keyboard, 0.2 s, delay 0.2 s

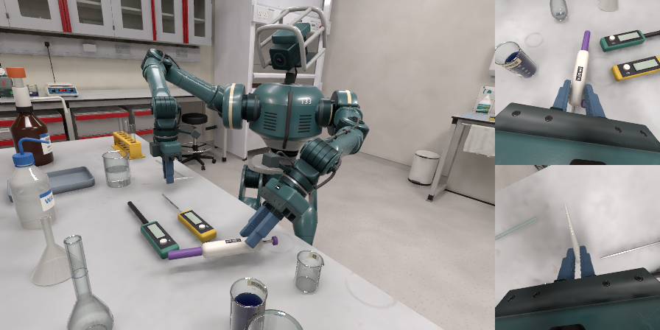R -219 336 748, 0 100 0, 56 0 -83, 11. L 20 315 445, -63 70 -33, -28 19 94, 27. Camera 372, 2 35 94, 100 -5 0

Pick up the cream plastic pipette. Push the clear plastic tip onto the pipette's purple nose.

R> a6 r17 s2 k2 e15 l1 x11 L> a34 r9 w27 k1 e3 x27
